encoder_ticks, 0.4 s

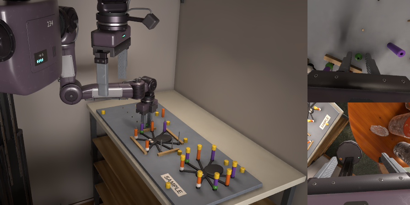R joints -24 146 43 102 -81 49 139, 454 -234 497, 0 0 -100, 0 -100 0, 110. L joints -2 1 28 94 36 -93 91, 366 446 30, 0 0 -100, 42 91 0, 33. Torso joints 841. Base. Camera 694 -865 745, -20 89 -40, 97 24 4
1777,3714,2538,3205,1130,2607,3635,110,2029,2065,2370,3113,2456,986,3087,33,841,0,0,2048

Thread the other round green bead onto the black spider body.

1777,3714,2538,3206,1130,2607,3635,110,2026,2068,2366,3120,2458,979,3090,0,841,0,0,2048
